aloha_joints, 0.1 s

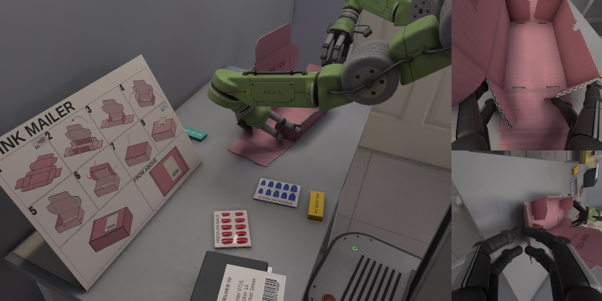R joints 35 -16 54 52 100 -151 -48, 399 -246 101, -1 69 -72, 10 72 69, 4, tips 19 -16 146, 18 3 144, -18 3 144, -18 -15 145. L joints 9 -13 50 41 77 -112 18, 440 91 28, -7 -67 -74, -100 9 1, 126, tips 20 98 133, 18 -57 147, -18 -47 148, -18 52 145. Torso joints 781. Base. Camera 33 893 612, 45 -66 -60, -83 -56 0
[0.166, -0.225, 0.870, 0.718, 1.346, -1.946, 0.310, 1.00, 0.020, 0.098, 0.133, 0.018, -0.057, 0.147, -0.018, -0.047, 0.148, -0.018, 0.052, 0.145, 0.603, -0.284, 0.949, 0.915, 1.753, -2.629, -0.842, 0.03, 0.019, -0.016, 0.146, 0.018, 0.003, 0.144, -0.018, 0.003, 0.144, -0.018, -0.015, 0.145, 0.781, 0.000, 0.000, 0.000]

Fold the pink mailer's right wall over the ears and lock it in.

[0.160, -0.225, 0.836, 0.720, 1.332, -1.904, 0.267, 0.99, 0.020, 0.094, 0.136, 0.018, -0.049, 0.148, -0.017, -0.045, 0.149, -0.018, 0.046, 0.147, 0.648, -0.166, 0.803, 0.863, 1.706, -2.581, -0.962, 0.11, 0.019, -0.015, 0.147, 0.018, 0.015, 0.146, -0.018, 0.015, 0.146, -0.018, -0.015, 0.147, 0.780, 0.000, 0.000, 0.000]
